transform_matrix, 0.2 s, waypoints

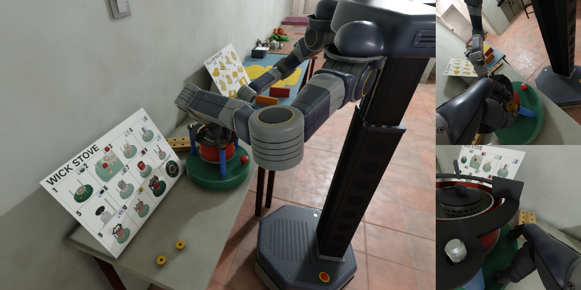R 457 -34 70, -2 44 -90, 99 15 5, 76, tips 18 0 124, 23 91 126, 7 91 125, -10 41 65, -22 39 58. L 406 164 209, 1 0 -100, 40 92 0, 17, tips 21 -31 124, 24 -65 126, 6 -59 124, -10 -40 59, -21 -40 54. Base. Camera 264 828 700, 18 -78 -59, -98 -20 -4
right matrix: -0.163 0.986 -0.020 0.457 0.882 0.155 0.445 -0.034 0.442 0.055 -0.896 0.070; gripper: 0.076; thumb: 0.018 0.000 0.124; index: 0.023 0.091 0.126; middle: 0.007 0.091 0.125; ring: -0.010 0.041 0.065; little: -0.022 0.039 0.058
left matrix: -0.918 0.398 0.006 0.406 0.398 0.918 -0.003 0.164 -0.006 0.000 -1.000 0.209; gripper: 0.017; thumb: 0.021 -0.031 0.124; index: 0.024 -0.065 0.126; middle: 0.006 -0.059 0.124; ring: -0.010 -0.040 0.059; little: -0.021 -0.040 0.054
base: 0.000 0.000 0.000

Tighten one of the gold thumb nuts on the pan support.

right matrix: -0.163 0.987 -0.008 0.457 0.885 0.150 0.441 -0.033 0.436 0.065 -0.897 0.062; gripper: 0.073; thumb: 0.015 0.003 0.124; middle: 0.006 0.091 0.125; little: -0.021 0.039 0.058
left matrix: -0.747 0.665 0.002 0.405 0.665 0.747 0.001 0.165 -0.001 0.002 -1.000 0.208; gripper: 0.001; thumb: 0.017 -0.063 0.110; index: 0.021 -0.045 0.119; middle: 0.005 -0.048 0.119; ring: -0.010 -0.041 0.057; little: -0.021 -0.041 0.052
